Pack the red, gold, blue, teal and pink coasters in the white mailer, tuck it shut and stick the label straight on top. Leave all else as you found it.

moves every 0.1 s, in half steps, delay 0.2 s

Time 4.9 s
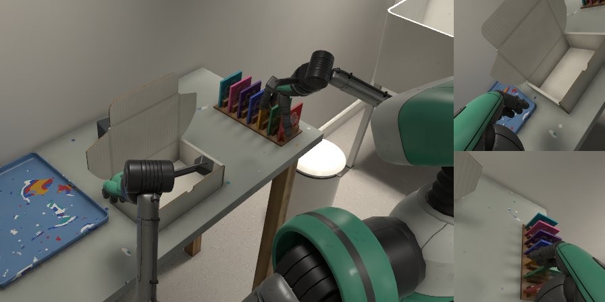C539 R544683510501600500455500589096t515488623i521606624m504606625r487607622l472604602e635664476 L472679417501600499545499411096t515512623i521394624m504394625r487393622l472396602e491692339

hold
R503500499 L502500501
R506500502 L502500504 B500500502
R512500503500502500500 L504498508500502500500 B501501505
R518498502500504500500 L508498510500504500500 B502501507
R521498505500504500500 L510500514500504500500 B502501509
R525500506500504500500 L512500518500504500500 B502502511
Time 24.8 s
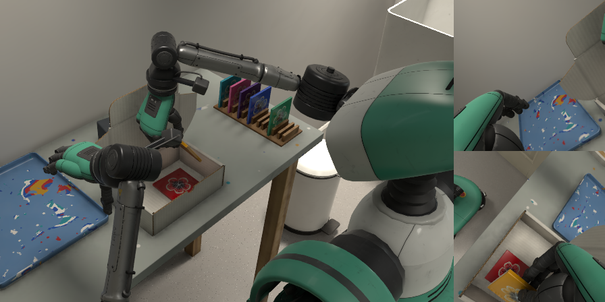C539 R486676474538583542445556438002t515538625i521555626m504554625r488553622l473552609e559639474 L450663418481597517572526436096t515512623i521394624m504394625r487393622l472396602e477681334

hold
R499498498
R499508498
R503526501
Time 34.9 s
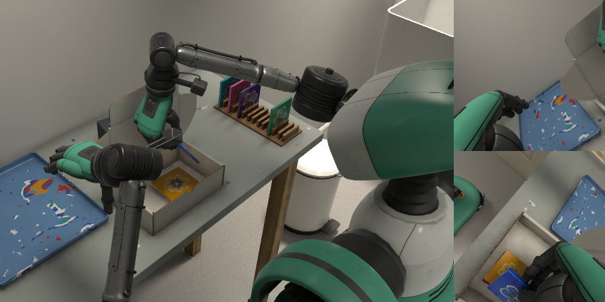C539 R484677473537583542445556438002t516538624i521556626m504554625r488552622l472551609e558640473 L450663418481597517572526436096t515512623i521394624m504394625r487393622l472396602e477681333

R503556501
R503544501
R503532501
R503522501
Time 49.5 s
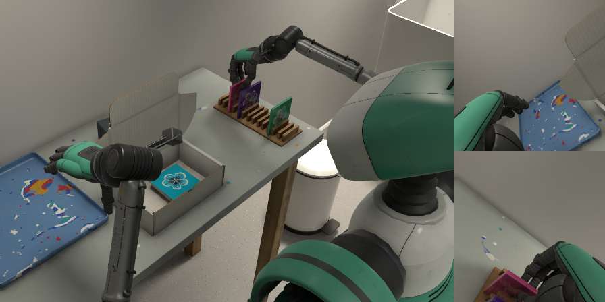C539 R524694564492599507425490566011t515534624i521559625m504559625r488558622l472560610e614655495 L450663419481597517572526436096t515512623i521394624m504394625r487393622l472396602e477681334

Rt500504500i500496500m500495500
Rt500499500i500495500m501500500r500499499
Rt500502499i500499500m500499499r500498499l501497499
Rt501509497i499498498m500498498r500497499
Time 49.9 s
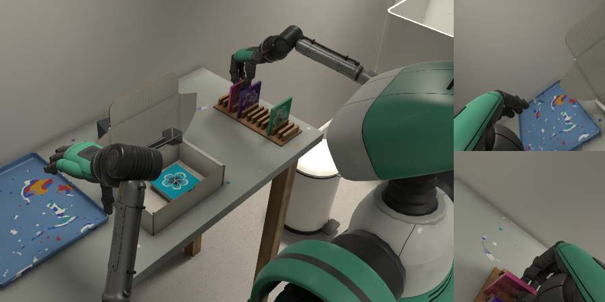C539 R524694564492599507425490566005t515534625i521554625m504554626r487553623l472554610e614655495 L450663418481597517572526436096t515512623i521394624m504394625r487393622l472396602e477681334

Rt502516495i499495497m500496498r500498499
Rt502519494i499493497m500495498r501497499l500499500
hold
R500488500
R500468500m501495498r500496498l501498499
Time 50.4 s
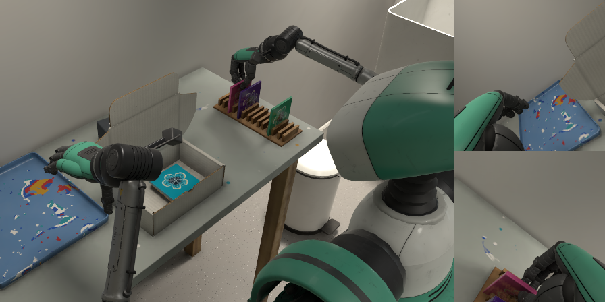C539 R524694564492599507425490565003t515536624i521553625m504553625r487553622l472552609e614655495 L450663419481597517572526436096t515512623i521394624m504394625r487393622l472396602e477681334

R487448485500498500500
R463438455501494497500
R444442424501488494500
R440454400502482489500t500516494i500491497r501499500l500501500
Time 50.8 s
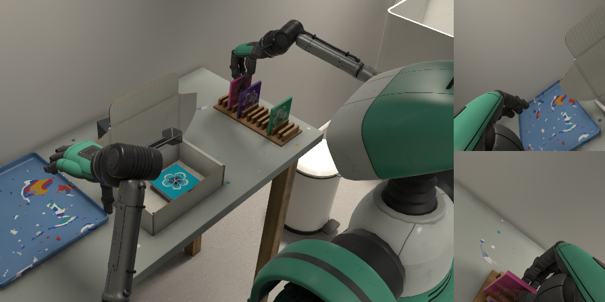C539 R524689563493600507425490565002t515536624i520553625m504553625r487553622l473551609e614654496 L450663419481597517572526436096t515512623i521394624m504394625r487393622l472396602e477681334

R460464387502472484500e491482501
R489472375499464481500e511482502
R515474372500458478500
R523480369500454476500
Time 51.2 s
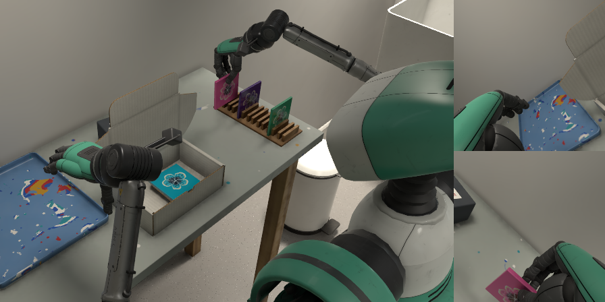C539 R513679543499600507416495554002t516537624i521555626m504553625r488551622l473551609e610651496 L450663419481597517572526436096t515512623i521394624m504394625r487393622l472396602e477681333

R513480376500454476500
R497486381499452474500
R478492392499450474500
R463496405501448473500
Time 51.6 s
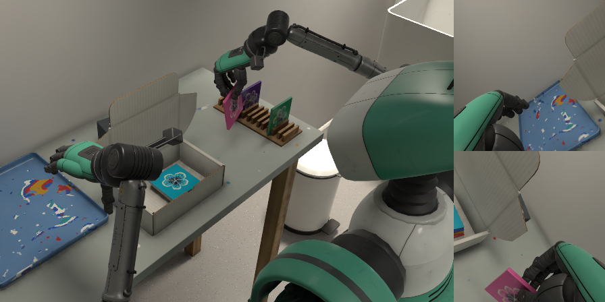C539 R516674516512599511404509525002t516537624i521555626m504553625r488552622l473552609e613648496 L450663419481597517572526436096t515512623i521394624m504394625r487393622l472396602e477681334

R450502415501448473500e410484488
R440504425499450474500e400478480
R434506431499452474500e392482469
R431508433502450474500
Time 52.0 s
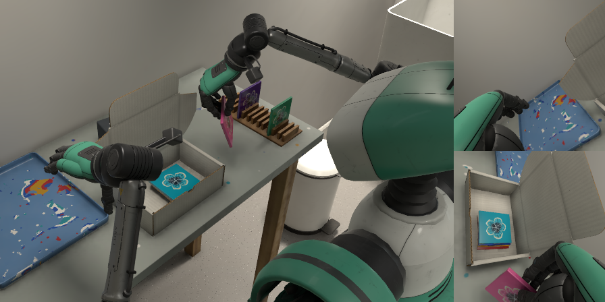C539 R509673496526595519405528489002t516537624i521555626m504553625r488552622l473552609e598646495 L450663419481597517572526436096t515512623i521394624m504394625r487393622l472396602e477681334

R430506431502450474500t499516494i499490496m500495497r500499500
R431508433502450474500
R435506440502454477500
R447506449501462483500
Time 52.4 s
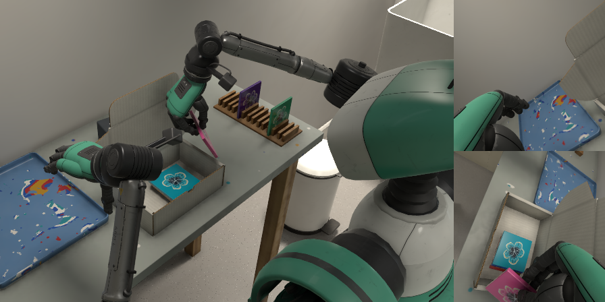C539 R495674482535588531422546457002t516537624i521555626m504553625r488552622l473552609e575642486 L450663419481597517572526436096t515512623i521394624m504394625r487393622l472396602e477681333

R468504466502476489500
R487500485502490496500
R499498498500498500500
hold
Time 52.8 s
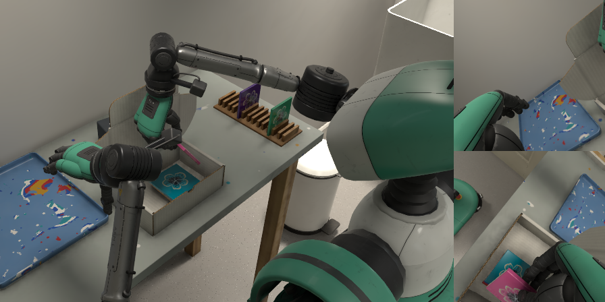C539 R484676472538583541444556439002t515537624i521554625m504553625r488552622l473552609e558639472 L450663418481597517572526436096t515512623i521394624m504394625r487393622l472396602e477681333

hold
Rt498516494
R499502498
R500520500
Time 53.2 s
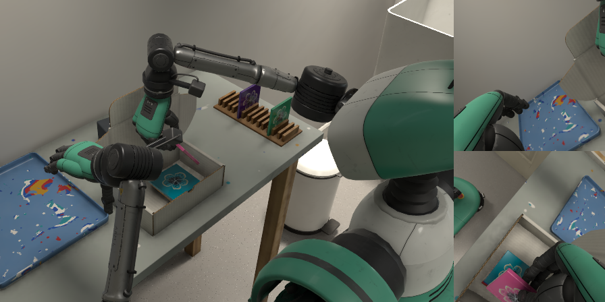C539 R484676472537583542445556438002t515537624i521554625m504553625r488552622l473552609e557639472 L450663419481597517572526436096t515512623i521394624m504394625r487393622l472396602e477681333

R504540502
R505554504
R503558505
R501546502e506516506
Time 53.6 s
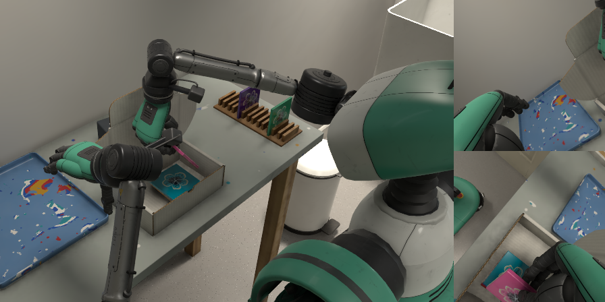C539 R484680472537583542445556438002t515537624i521554625m504553625r488552622l473552609e558642472 L450663418481597517572526436096t515512623i521394624m504394625r487393622l472396602e477681333

R502530499
R502512499
hold
R500498500
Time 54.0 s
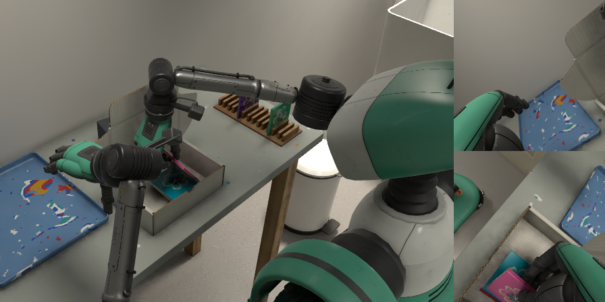C539 R484690472537583542445556438002t515537624i521554625m504553625r488552622l473552609e559646474 L450663419481597517572526436096t515512623i521394624m504394625r487393622l472396602e477681333

hold
R499502498t499512496i500493497m501496498 Lt500498501i500502501m500503500r500503500l500502501
R493508493t499504499i500498499m500499499r500499500 Lt500492501i500508501m500508500r500508500l500506503
R488518486t500499500i500501500m500501500r500501500 Lt500489501i500511501m500512500r500512500l500508504
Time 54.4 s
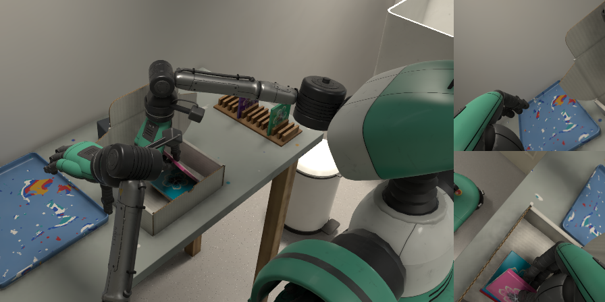C539 R484691472537583542445556438002t515537624i521554625m504553625r488552622l473552609e559646474 L450663419481597517572526436096t515512623i521394624m504394625r487393622l472396602e477681333

R484530480t500499500i500502500m500501500r500501500l500502500 Lt500488500i500512500m500512500r500512500
R482540476t500499500i500502500m500502500r500502499l500503500 Lt500488500i500511500m500512500r500512500l500505502
R483542478t500498500i500503500m500502500r500502499l500503500 Lt500488500i500511500m500512500r500512500l501507503
R487540485t500496499i500506500m500507499r500505500l500507500 Lt500486500i500512500m500512500r500512500l501512503
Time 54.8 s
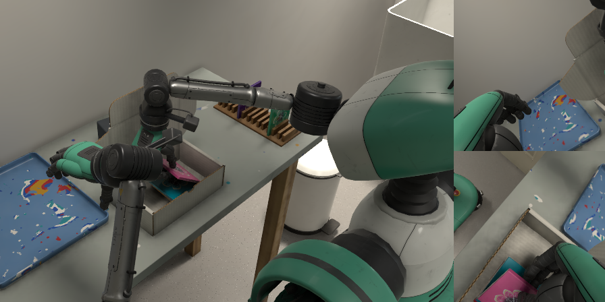C539 R482696469538583542445556438006t515534625i521556625m504555625r488554623l473553609e557648471 L450663418481597517572526436076t515499624i521408625m504408625r488407622l472404606e477681333

R491534489t500496499m500507499r500509500l499509500 Lt500488500i500511500m500512500r500512500l500515502
R493528493t501497500i500503500m500505500r501507499l499508500 Lt500490500i500512500m500512500r500512500l500512500
R491516489m500501501r501505498 Lt500491500i500511500m500511500r500511500l500509499
R487500485t500501500r500500499 L499496503501500502500t500492500i500506500m500505500r500505500
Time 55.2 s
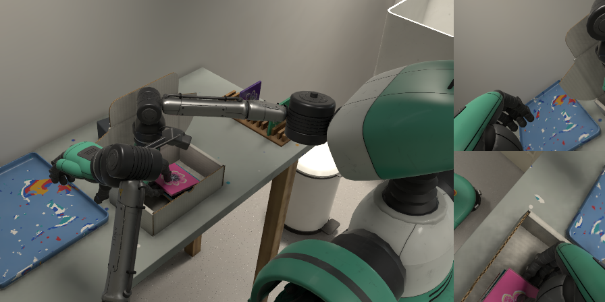C539 R479704466538583542445556438017t515530624i521562625m504562625r487563623l473561609e554651467 L450663418481597517572526436045t515483624i521423626m504423625r488423622l473420610e477681333

R492466488t500502500r499498500 L490484517506500506500t500498500i500503500m500503500r500503500l500505500
R502436499499504503500 L479468533511500512500l500504500
R522430519499518513500t500501500 L470452552518500519500t500496499i500504499m500503499
R544440533498534523500e572488586 L465444567521500524500t500498500i500501500m500501500
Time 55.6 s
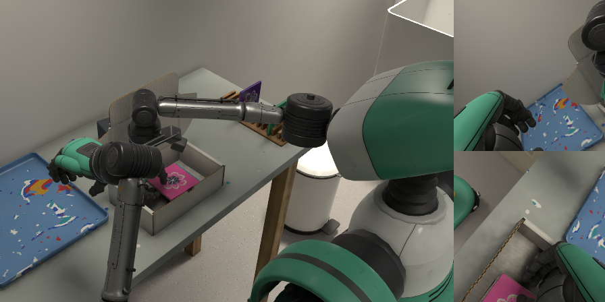C539 R477701464537583542445556438017t515531624i521562625m504562626r487564622l472564609e552651465 L448661421478596520572530437030t515476624i521432626m504431625r488431622l473427609e477681334

R559450542499542527500 L469442576522500526500t500496500i500502500m500501500
R563458544497546528500 L481446583521500524500t500500501i500498500m500499500
R562466545497546528500 L505456586517500518500t500501500i500499500
R558470548497546528500 L530470588511500512500
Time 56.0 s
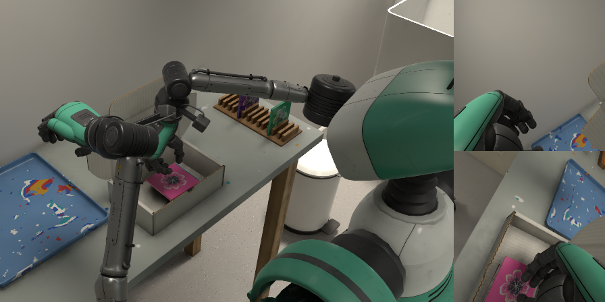C539 R486689470532589533423544454016t515531624i521562625m504562625r487563622l472564609e566648480 L441649436463587533565549442025t515473624i521434625m504433625r488432622l473429609e475678343

R556474551497546528500 L552482588
R555478557497546528500 L564490585
R555482560497546528500 L567492582
R555486560497546528500e602502519 L566496581
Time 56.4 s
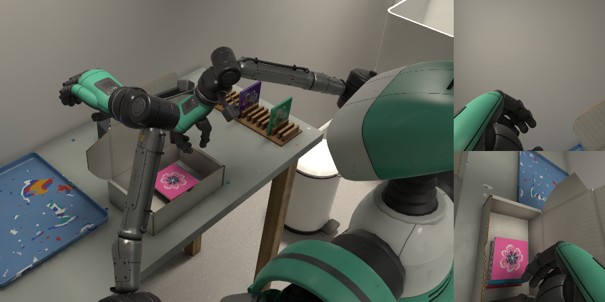C539 R496684479522595523406527480016t515531624i521562625m504562625r487563622l472564609e587650492 L446643452457582538561557446027t515474624i521432625m504432625r488432622l473429609e476676359

R555486560497546528500 L560506575
R555486560498546530500 L551518562e516488538
R555486560498546530500 L530536538e506500508
R553484558497546528500 L511548512e501518487
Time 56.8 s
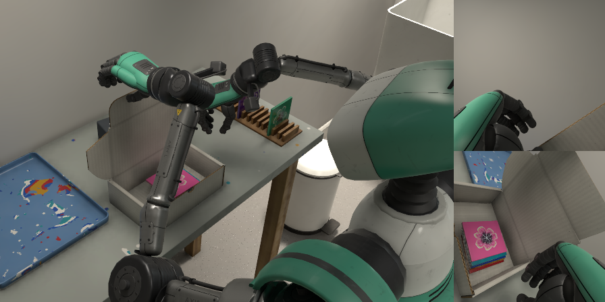C539 R509680493506599516402503518016t515531624i521562625m504562625r487563622l472564609e609651496 L461644471457582538561558446027t515475624i521432625m504432625r488432622l473429609e481673374

R552486556497546528500 L500546500
R551488555497544528500 L499536498
R545488549500538524500 L500518500
R536492539498530518500
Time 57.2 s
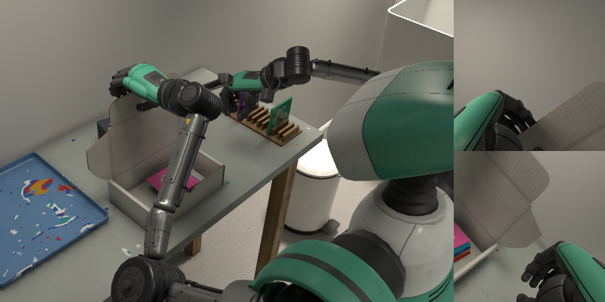C539 R520677506489598515415483550016t515531624i521562625m504562625r487563622l472564609e627651494 L464653475456582538561558446027t515475624i521432625m504432625r488432622l473429609e482675374

R519494521499518510500 L499500498
hold
hold
hold
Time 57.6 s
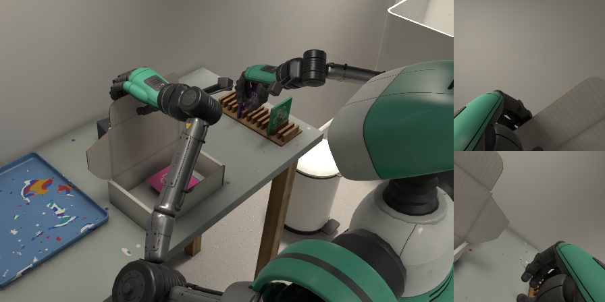C539 R526675513480596518428474564016t515531624i521562625m504562625r487563622l472564609e637649492 L464654475456582538561558446027t515475624i521432625m504432625r488432622l473429609e483676373

Lt500497500i500503500m500502500r500503500l500503500
Lt500495500i500505500m500504500r500505500l500505500
Li500505500m500504500r500505500
R500500500 Lt500496500i500505500m500504500r500505500l500505500
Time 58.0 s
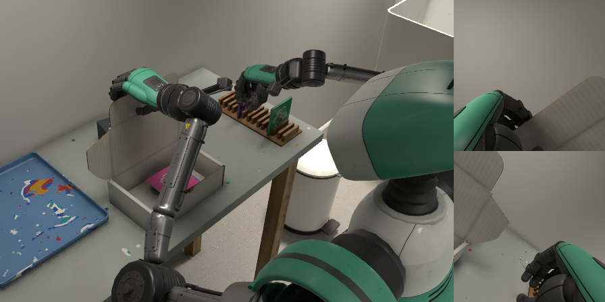C539 R526675512481597518428474564016t515531624i521562625m504562625r487563622l472564609e637649492 L464654475457582538561558446025t515473624i521434625m504433625r488433622l473431609e483676373

Lt500496500i500505500m500504500r500505500l500505500
Li500505500m500504500r500505500l500505500
Lt500496500i500506500m500504500r500505500l500505500
Lt500496500i500506500m500504500r500505500l500501500
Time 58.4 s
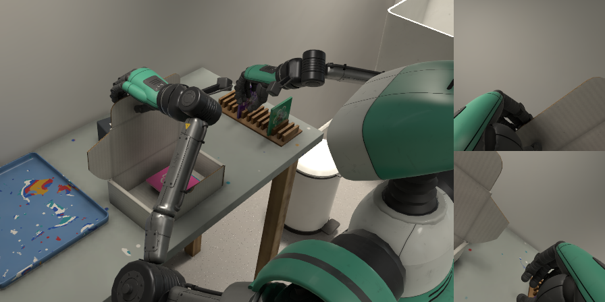C539 R526675513481597518428474564016t515531624i521562625m504562625r487563622l472564609e637649492 L463654475457582538561558446013t515468624i521441626m504438625r488440622l472437609e483676373

Lt500501500i500506500m500504500r500505500l500499500
Li500501499m500505500r500505500
Li500501499m500505500
Lm500505500
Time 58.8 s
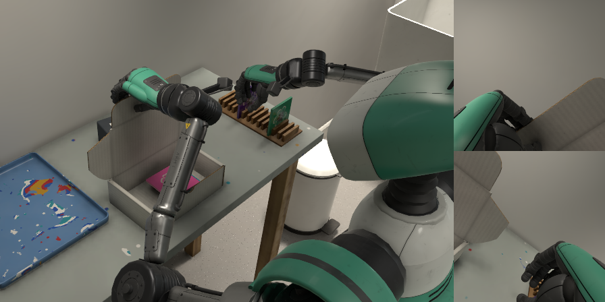C539 R526675512481597518428474564016t515531624i521562625m504562625r487563622l472564609e637649492 L464654474457582538561558446008t515468625i521445626m504443625r488446622l472438609e483676373

Lt500495499i500503500m500500499r500503499
Lt501487497i499507498m500500499l500501500
Lt502481494i499510496m500501498r501503499
Lt502480493i499510496m500503499r501504498
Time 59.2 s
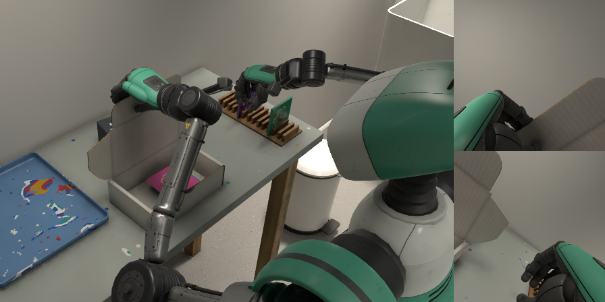C539 R526675513481597518428474564016t515531624i521562625m504562625r487563622l472564609e637649492 L464654475457582538561558446005t515467624i521446626m504448624r487448622l472438609e483676373

L500500500503500501500t502480493i500509497m500503499l501501500
L505500497507500507500
L509502492513500515500
L512506489520500523500l500501500
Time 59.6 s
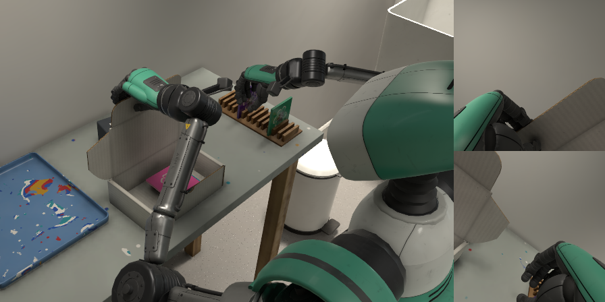C539 R526675513481597518428474564016t515531624i521562625m504562625r487563622l472564609e637649492 L464654474456581539561558446001t515465624i521449625m504449624r488449622l473439609e483676373

L514508486524500525500
L514512486525500527500
L513516487524500529500
L513518487525500529500e505528458
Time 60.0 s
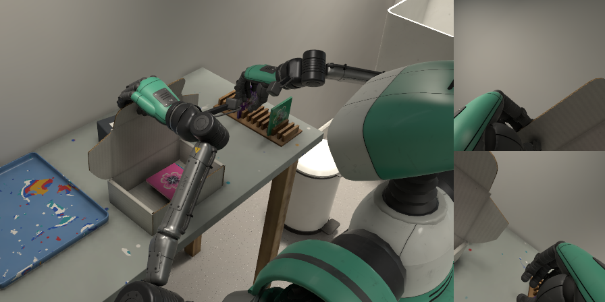C539 R526675512481597518428474564016t515531624i521562625m504562625r487563622l472564609e637649492 L466655472445567549551574456001t515465624i522449625m504449624r488449622l473440609e483682367

L511524488525498529500e507526459
L509530489526498528500
L509538492525500527500
L507546493521500524500t501484494i498510496m501504498l500501500
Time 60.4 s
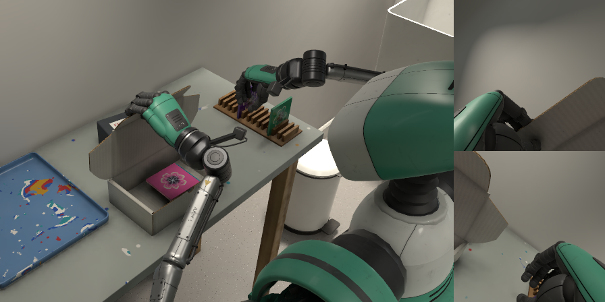C539 R526675512481597518428474564016t515531624i521562625m504562625r487563622l472564609e637649492 L469657470433544559533590471000t516463624i522449625m504448624r487448622l473440609e484688358

L502554496517500522500
L497554502512500514500t501488495i498512494m500507497r501507497
L493544504507500507500
L495530503
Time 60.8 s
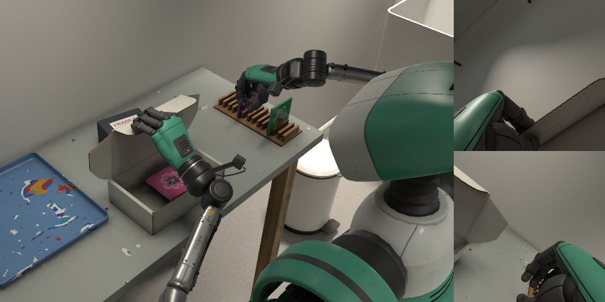C539 R526675512481596518428474564016t515531624i521562625m504562625r487563622l472564609e637649492 L471663468427522565516597485000t516460623i521447626m505447624r487447622l473441609e487693352

hold
hold
hold
Rt500497500i500503500m500503500r500503500l500504501 L497508499t501489496i499509496m501505497r501503499
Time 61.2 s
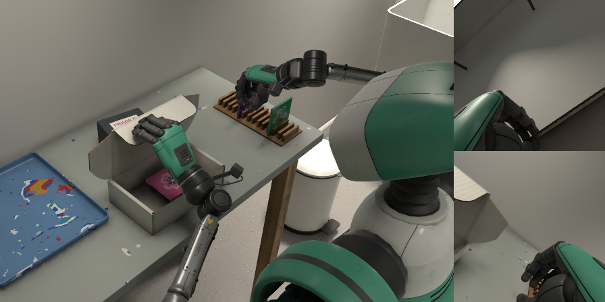C539 R526675512481596518428474564016t515531624i521562625m504562625r487563622l472564609e637649492 L471666468426517565513598488000t515462623i521448625m503447625r487448622l473441609e488694351

Rt500495500i500506500m500506500r500505500l500506501 L504498495494500492500t500496499i500503499m500502499r500501500
Ri500505500l500505500 L507484493491500487500t500501500i500499500m500499500r500499500l500499500e494494499
L508470490486500483500t500501500i500499500m500498501r500499500l500498500
L500462486480500477500t500502500i500498500m500497501r500498500l500497500
L487462477478500474500t500503500i500498500m500497500r500498499l500497500
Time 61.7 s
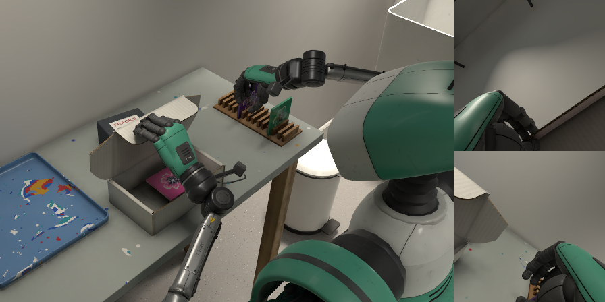C539 R526676512481597518428474564025t515527624i521567625m504567625r487567622l472569609e637649492 L472664467427523565517597485001t515463624i521447625m503447624r487448622l473441609e488694351

L464472454480500477500t500506500i500493500m500493500r500492500l500495500
L441482434484500480500t500510500i500488500m500489500r500486500l500491500e466470439
L431490426487502477500i500489500r501490499l500493500
L432492435491502472500m500494500r500493500
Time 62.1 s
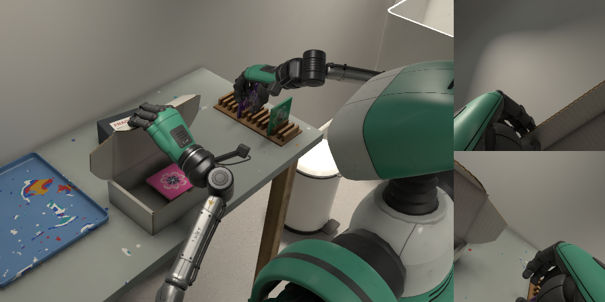C539 R526675513481597518428474564027t515526624i521568625m504568626r487568622l472570609e637649492 L470658461433543560532590471009t515466624i521443625m504442625r487443622l473437609e485691349

L443498454498504468500t500501501
R501500502498500501500 L452504472504504466500t500500501
R495498503492502506500 L458508480507504464500
R487496506486504512500 L459508482509504463500e494484473
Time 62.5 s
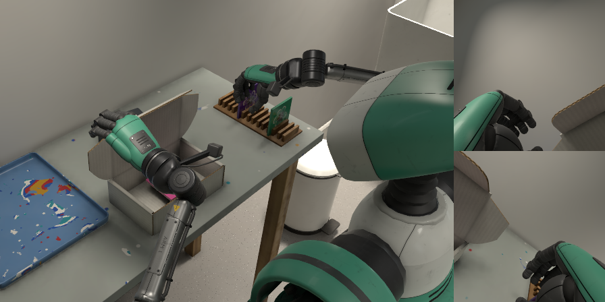C539 R526675512481597518428474564027t515526624i521568625m504568626r487568622l472570609e637649492 L456657448444559558549580465027t515474624i521432625m504432625r487432622l473430609e479684335

R478496507478506517500 L459508482510504464500
R476494507473508521500 L461506481508504466500
R474494508471508522500 L463510484507504464500
R475494510472508523500 L467510486510504464500
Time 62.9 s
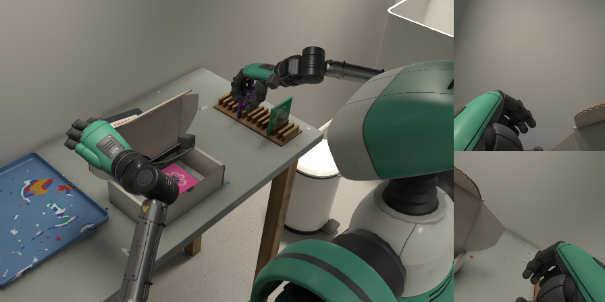C539 R523675513474596509431475568027t515526624i521568625m504568626r487568622l472570609e637650492 L448659444463568563567567467027t515474625i521432625m504432625r487431622l473430609e478681329

R475496510472510523500 L472512490510504464500
R475494510472510523500 L476512492508504466500
R474496508471508522500 L481514496507504464500
R474496508471508522500e494502502 L484516501507504464500
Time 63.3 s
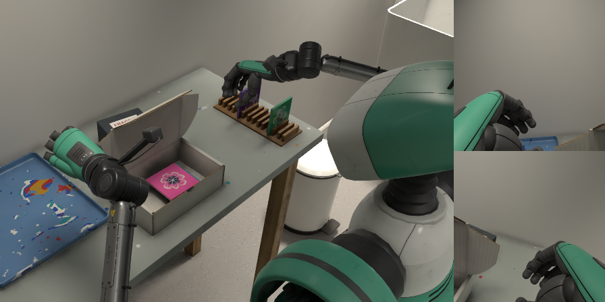C539 R517674514458590491440480577027t515526624i521568625m504568626r487568622l472570609e636651492 L441662441484571569582549469027t515474625i521432625m504432625r487431622l473430609e478680325

R474498508472508523500 L490518507508504466500
R476496507472508523500 L496520508508504466500
R476498507471508522500 L497522507508504466500
R473498506471508522500 L499522510508504466500
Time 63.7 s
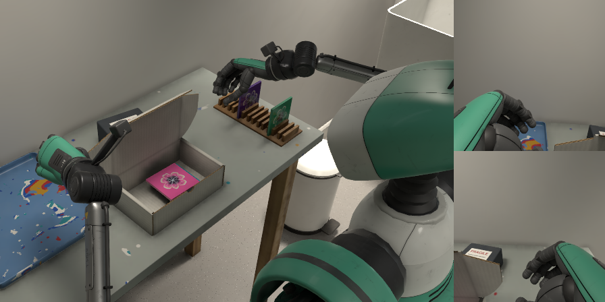C539 R510672516443579476448488584027t515526624i521568625m504568626r487568622l472570609e634653492 L439665442505568573591528468027t515474625i521432625m504432625r487431622l473430609e478680325

R466500496476508521500 L507522522508504468500
R460502483480508516500 L515520533507502474500
R457504471489504509500 L524514539503502483500
R458506466 L531510542
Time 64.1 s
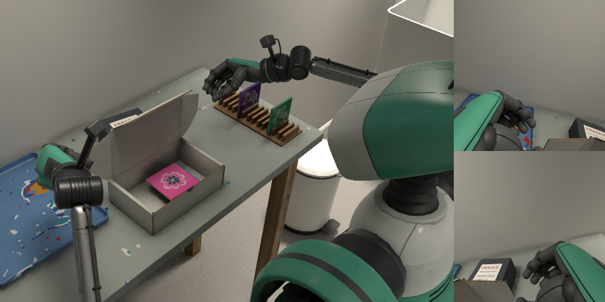C539 R504672516430562465454497589027t515526624i521568625m504568626r487568622l472570609e631656493 L440670445523560577594506467027t515474625i521432625m504432625r487431622l473430609e479682328

R464506468498500501500 L528506539e499504527
R473504475 L522504529
R486502486 L510502515
R496500493
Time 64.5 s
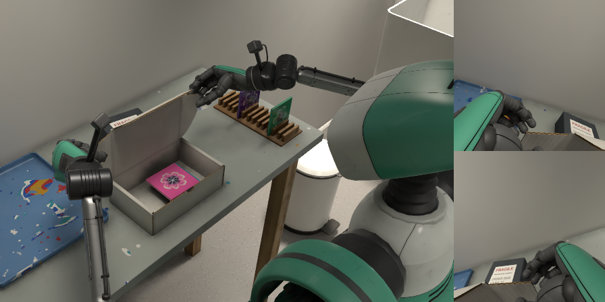C539 R495673509427557463455500589027t515526624i521568625m504568626r487568622l472570609e624660493 L446672453528557577594500466027t515474625i521432625m504432625r487431622l473430609e479684335

hold
L502498499
Rt500503500i500497500m500497500r500497500l500497500 Lt500496500i500502500m500502500r500504500l500503500
Rt500505500i500495500m500494500r500494500l500495500 Lt500494500i500505500m500504500r500506500l500505500
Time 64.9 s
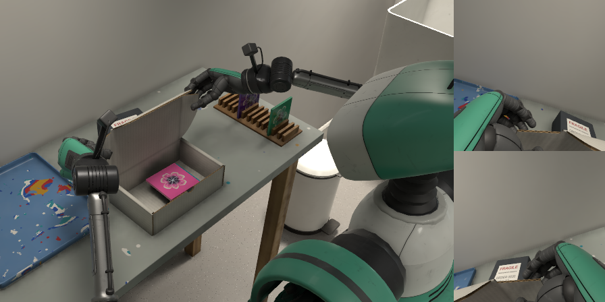C539 R493673507427557463455500590027t515526624i521568625m504568626r487568622l472570609e622661493 L447673455528557577594500466027t515474625i521432625m504432625r487431622l473430609e479684337

Ri500495500l500495500 Lr500506500l500505500
Rt500504500i500495500m500494500r500494500l500495500 Lt500495500i500505500m500504500r500506500l500505500
Rt500503500i500495500m500494500r500494500l500495500 Lt500495500i500505500m500504500r500506500l500505500
Rt500503500i500495500m500494500r500499500l500495500 Lt500495500i500505500m500504500r500507499l500505500
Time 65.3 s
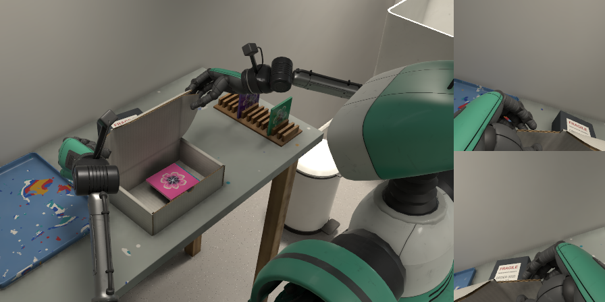C539 R493673508427557463455500590018t515530624i521563625m504563626r487563622l472566609e623661493 L447673455528557577594500466018t515469625i521436625m504435625r487436622l472434609e479684337

Rt500504500i500495500m500494500l500495500 Lt500495500i500505500m500504500r500501499l500505500
Rt500504500i500494500m500494500l500495500 Lt500500499i500505500m500504500l500505500
Rt500504500i500494500m500494499l500495500 Li500505500m500504500l500505500
Rt500502500i500495500m500499499l500495500 Li500506500m500505501l500505500
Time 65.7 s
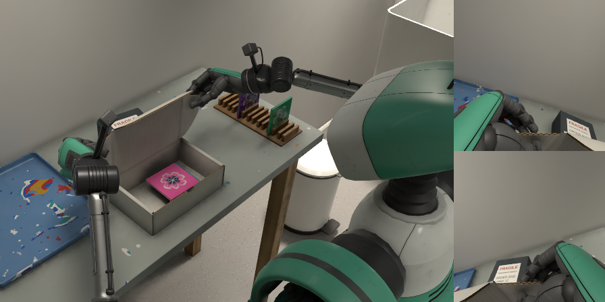C539 R493673508427557463455500590008t515534624i521557626m504556626r487561622l472559609e623661493 L447673455528557577594500466009t515465625i521442625m504440625r487441622l472441609e479684337

Rt500507498i500497498m500497498r501498499l500494500 Lm500505500
Rt501514495i499494497m501495498r501497499 Lt500501501m500505500
Rt502519492i499493495m501493496 Lt501495499i500503499m501501499l500504500
Ri499493497 Lt501489497i500505498m501502498r501501500
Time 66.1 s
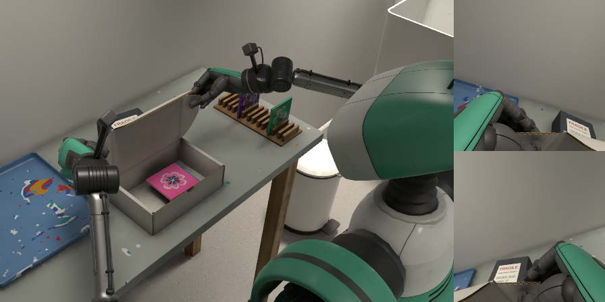C539 R493673508427557463455500590002t515536625i521551625m504555626r487561622l472553609e623661493 L447673455528557577594500466004t515465624i521448626m503445626r487440622l472447609e479684337

R502500499500502500500t502518493i500492497m500491496r500497499l500499500 L502500499500498500500t501492497i500504498
R504500495502510499500 L506500498498490501500t501492497i499505497m500503498
R508500490501520497500 L513498494498480501500t501491497i499507497m500504498r500502499
R508500483501530497500 L519500492498472501500t501490497
